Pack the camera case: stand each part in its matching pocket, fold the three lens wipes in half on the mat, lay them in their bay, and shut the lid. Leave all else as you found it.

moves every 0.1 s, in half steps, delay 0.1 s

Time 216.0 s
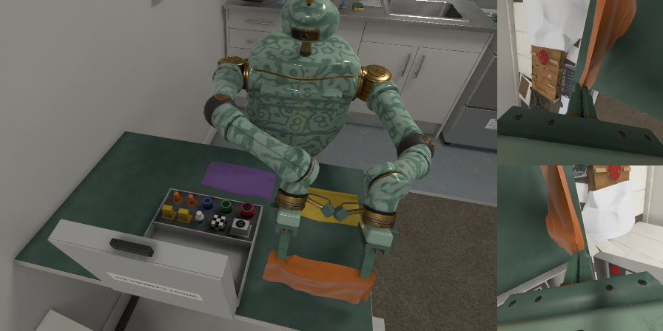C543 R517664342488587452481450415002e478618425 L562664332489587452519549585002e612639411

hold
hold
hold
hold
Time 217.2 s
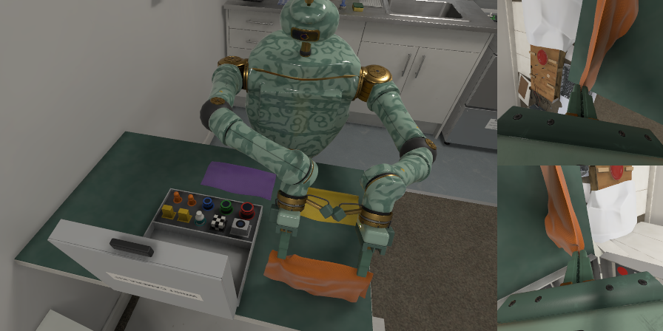C543 R518669346489587452481451415002e474621425 L563669336489587452519550585002e617643412

R504516525503500500500 L504514525
R506512529504500498500 L505512528503500500500
R508508531504500498500 L508510531504500498500
R506506532 L506506532506500500500
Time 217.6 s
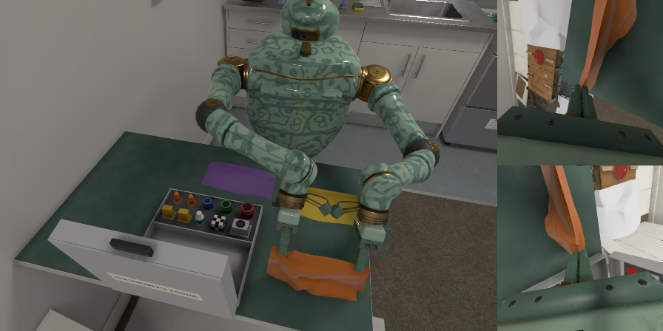C543 R519673351490588454480452414002e471622425 L564673341489588453519548585002e621645414

R506506532503500500500 L506506532
R508506531504500498500 L508506531503500500500
R508504531504500498500 L508506531504500498500
R506504527503500500500 L506504527
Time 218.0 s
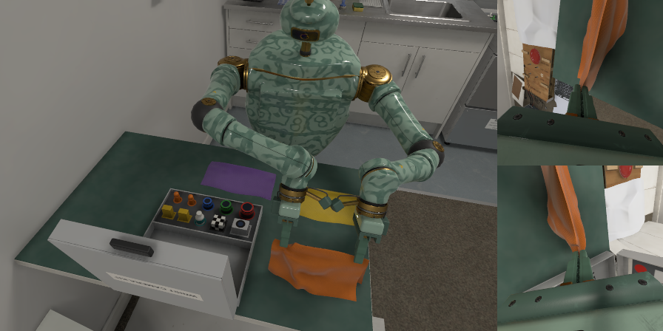C543 R521675358490589456480454413002e468622425 L565675348490589455519546587002e625647415

R503502518503500500500 L504502520
R502500510 L502502510
L500500503
hold
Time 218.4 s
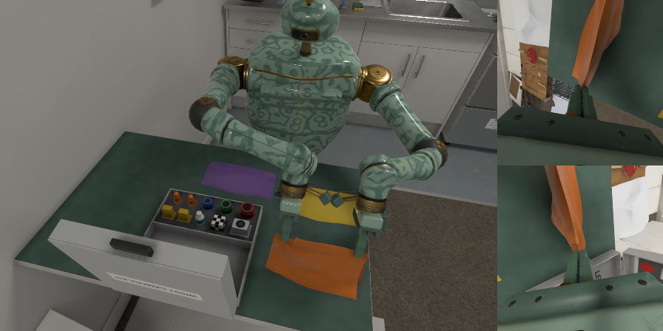C543 R522675362491590457480456412002e467622426 L566676352490589456520545587002e628647416

hold
hold
hold
L499496501
hold
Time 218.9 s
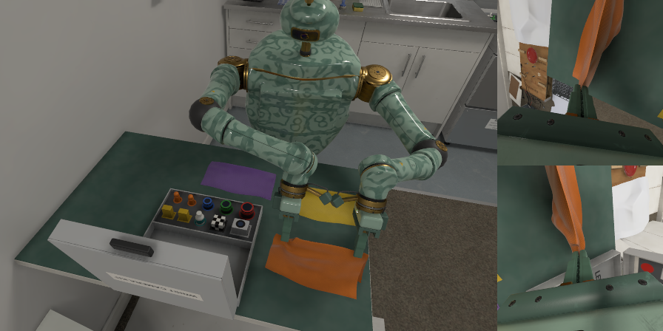C543 R522675362491590457480456412002e467622426 L566676352490590457520545587002e628647416

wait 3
L501498501
R499494499499500501500 L500494497
R497486492497500500500 L498486490
R495474482496500502500 L496474480497500500500
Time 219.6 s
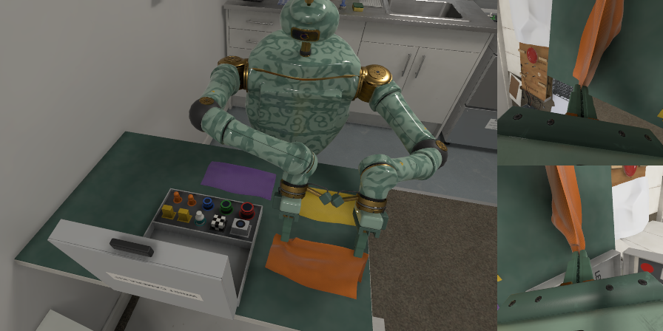C543 R522675361490590457480456412002e467622426 L566675351490590457520545587002e628647416

R493464472493500502500 L495466472493500502500
R491462465493500502500 L494462465493500502500
R491464462490500502500 L493464462493500502500
R489470458490500502500 L492472458490500502500
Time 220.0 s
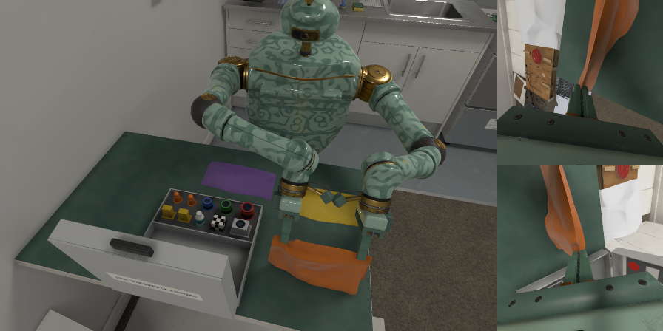C543 R520668354489588453481452414002e470618426 L565668344489588454519548586002e622643414

R489480455487500502500 L490480454486500504500
R488486450486500504500 L490488451485500502500
R488492447485500505500 L490494448485500502500
R488496447483498504500 L488496447485500502500
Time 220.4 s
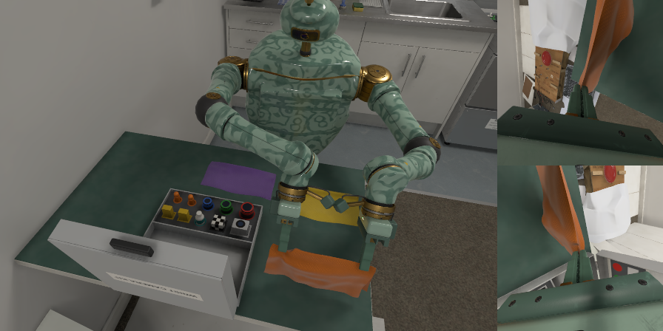C543 R518664345488584447481445418002e473618425 L563664335488584447519554582002e618642413

R487498448483500504500 L488496447483498504500
R489500453485500502500 L490498454483498504500
R492506464487500502500 L494506465485500502500
R496518480490500502500 L496518480
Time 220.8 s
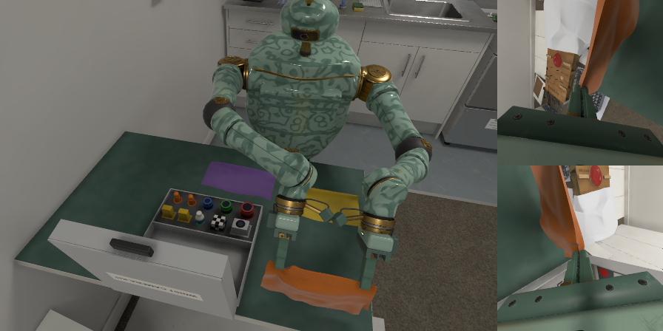C543 R515664334486577438483437425002e477621424 L560664324486578439517563576002e612642411

R500530497497500500500 L500530497
R502540513 L504540514501500499500
R504542522503500500500 L506542524503500500500
R506538532506500500500 L508540531506500500500
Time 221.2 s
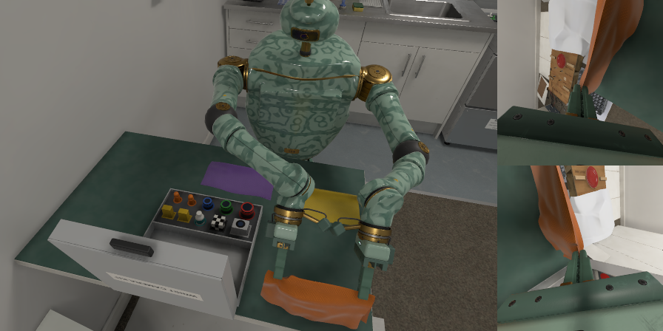C543 R515670332486575436483434427002e477625424 L560670322486576436517565574002e612645412

R508534542510500498500 L511532539510500498500
R509524548513500498500 L511522547513500498500
R510514552514500496500e479502503 L512514553514500496500
R512508556514500496500 L513508554514500496500
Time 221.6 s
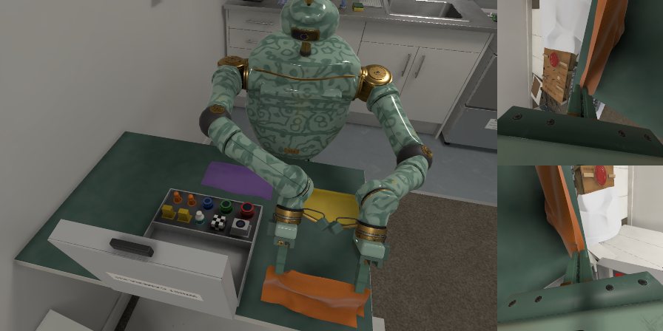C543 R517677340487579440483439423002e473627424 L562677330486579441517561578002e618650414

R511504557513500498500 L512504556513500498500
R510500555511500499500 L512502556513500498500
R512500556513500498500 L512502556511500496500
R512502556513502498500 L512500556511500496500
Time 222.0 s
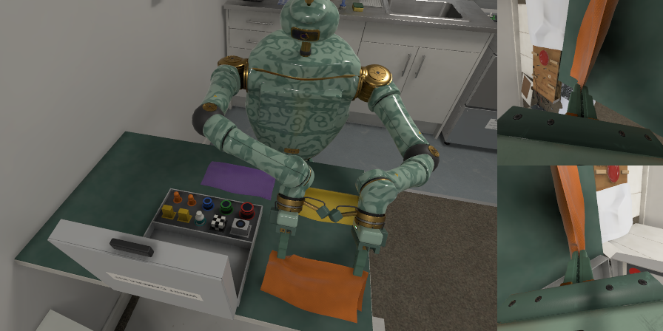C543 R520679354489585448482447417002e468625425 L565679344488585449519553583002e626651417

R512500556513502498500 L513500554514500496500
R512500550510500498500 L513500549513500498500
R508500539508500499500 L508498539510500498500
R504500525506500500500 L507500525
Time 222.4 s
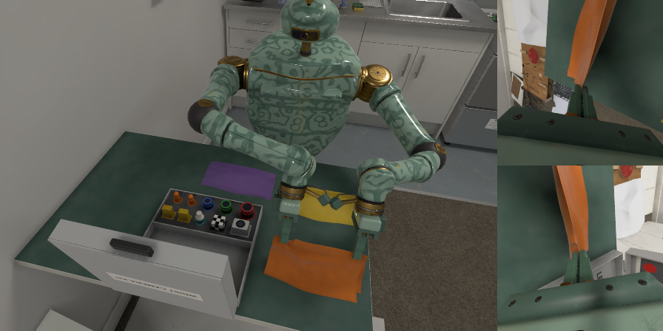C543 R522679364490588454481453414002e466623426 L567679353489589455520546586002e630651418

L504498511
hold
L500498500
hold
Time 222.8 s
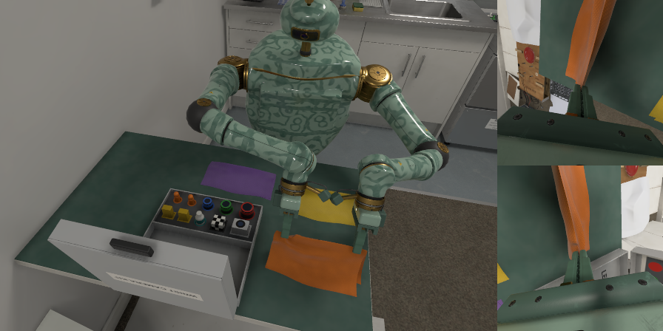C543 R523679367490590457481455413002e465623426 L568680357490590457520544588002e631650419

R500502506501500499500 L502500504
R502504510503500500500 L502504510503500500500
R504510517503500500500 L504510517504500498500
R506514524506500500500 L504514522504500498500
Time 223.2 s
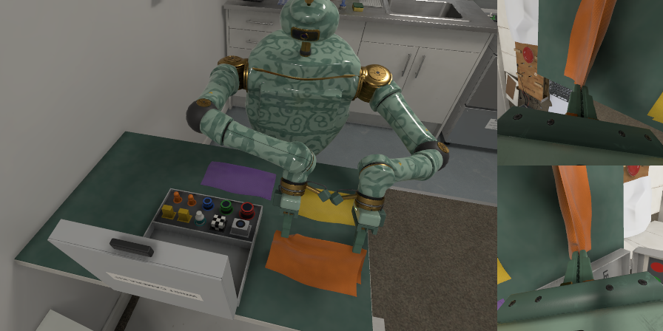C543 R523680368491590458481457412002e465623426 L568680358490590458520543588002e632650419

R506516527507500498500 L506516527504500498500
R506518529507500498500 L505518528506500500500
R506518529506502500500 L505520528507500498500
R507516528506500500500 L505518528507500498500
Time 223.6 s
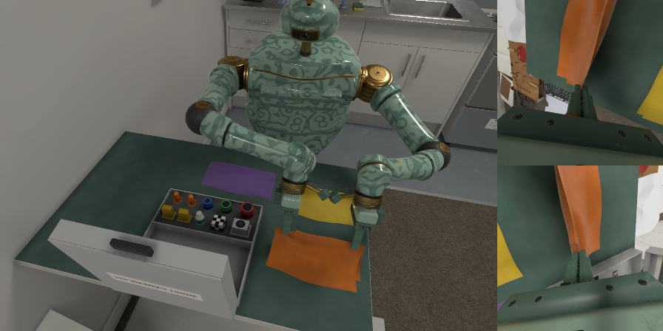C543 R524684374491592462480461410002e464625426 L569684363491592461520540590002e634652420

R507518528507500498500 L506518529506498500500
R506518529507500498500 L506518529506500500500
R506518529507500498500 L506518527507500498500
R506518529507500498500 L506518527507500498500
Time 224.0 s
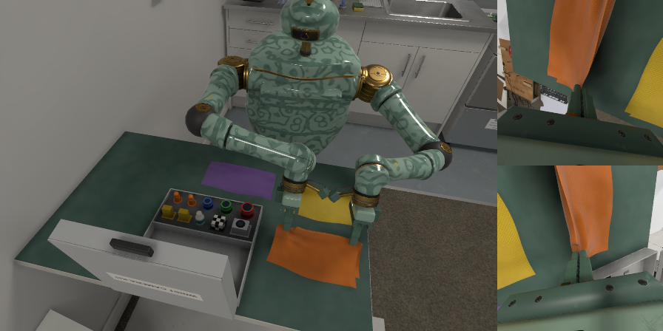C543 R526688380492594466480465409002e464627426 L570689369492593465520536591002e637653422

R507518528507500498500 L505518528507500498500
R507518528508500497500 L506518529508500497500
R506518529510500498500 L507518528510500498500
R506516529510500498500 L506518529510500498500
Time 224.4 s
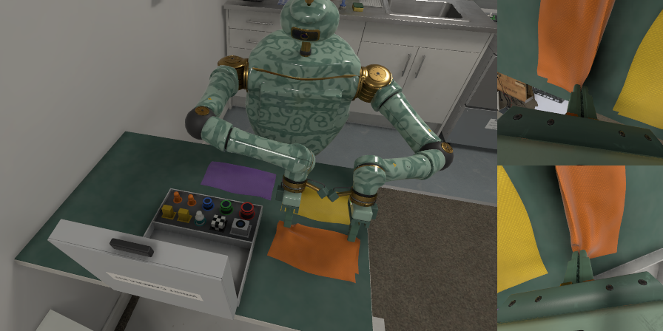C543 R527693386494596472479471407002e463629426 L572693375494595471521530593002e638654423

R506514527507500498500 L506516527507500498500
R504512520506500500500 L504512520507500498500
R502508513506500500500 L502506513
L500502506
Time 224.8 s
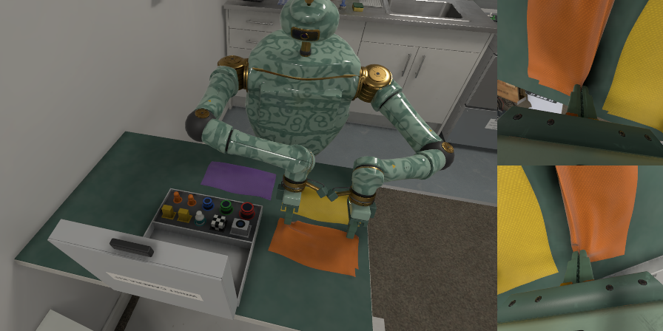C543 R528696390494597477479476405002e463631426 L573696380495597476521525595002e640655425

hold
hold
R500500503 L502498504503500500500
L502498507
R500502506501500499500 L504500511503500500500
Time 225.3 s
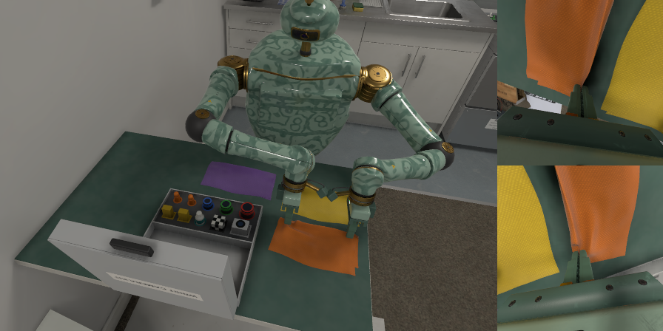C543 R528696391495597477479477405002e463632426 L573696381495597477521524595002e640654425

R499502507504500498500 L504502514504500498500
R500502506 L502500513504500498500
R500504506 L502500510
L502500504503500500500
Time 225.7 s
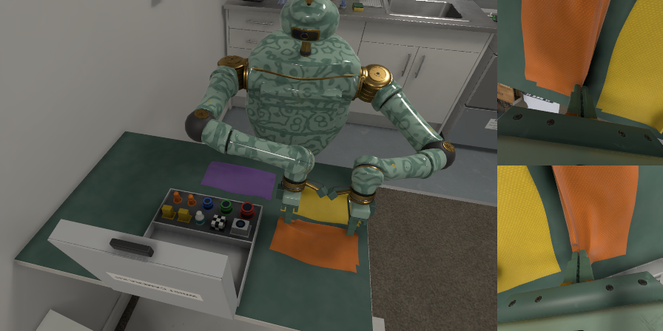C543 R528696391495598479478478405002e463632426 L573697383496598479521521595002e641654425

hold
L500498500
hold
hold
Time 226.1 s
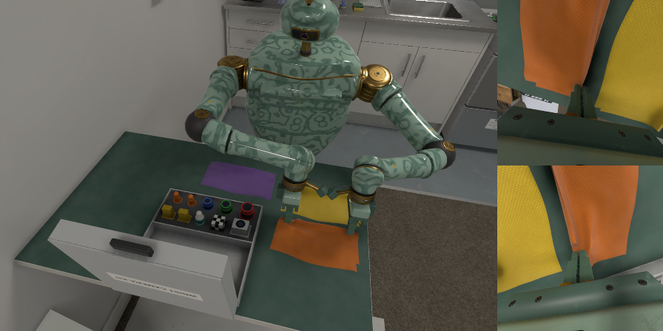C543 R528696392495598479478478405002e463632426 L574697383496598481521520596002e641654425

hold
R500500500
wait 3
R500498500
hold
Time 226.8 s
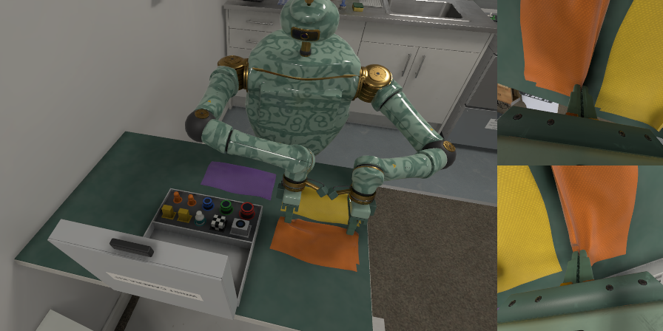C543 R529696392495598479478479405002e463632426 L574697383496598481521520596002e641654425

hold
hold
R500500503500500500516 L499500501500500500516
hold
hold
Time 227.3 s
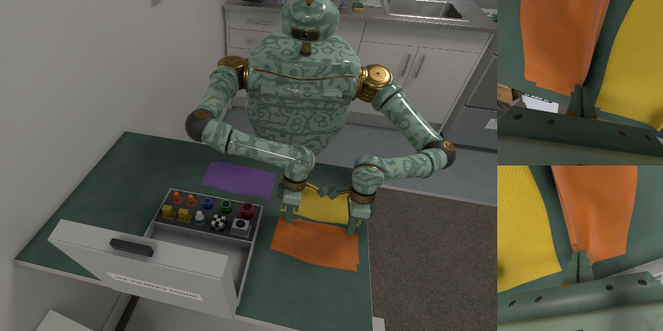C543 R529695392495598479478479405005e463632426 L574697383496598481521520596005e641654425

L501498501
hold
hold
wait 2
R499490501503500500500 L500486503
